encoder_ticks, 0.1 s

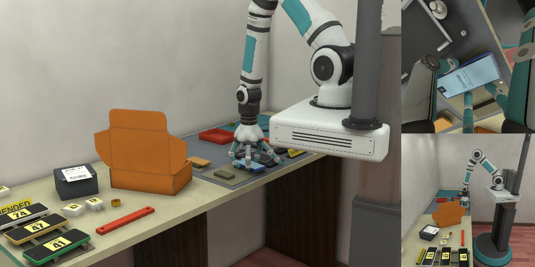R joints 21 38 130 0 12 -102, 405 -133 27, 0 0 -100, 17 99 0, 65, tips 0 -40 147, 113 -37 129, 24 35 147, -23 32 146, -113 -37 129. Torso joints 769. Base. Camera -323 1235 600, 54 -79 -28, -83 -56 -3
2289,2483,3529,2053,2181,891,65,0,-40,147,113,-37,129,24,35,147,-23,32,146,-113,-37,129,769,0,0,2048

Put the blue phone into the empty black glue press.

2289,2483,3529,2053,2180,891,46,0,-28,142,107,-35,134,18,25,143,-19,25,143,-107,-35,134,769,0,0,2048
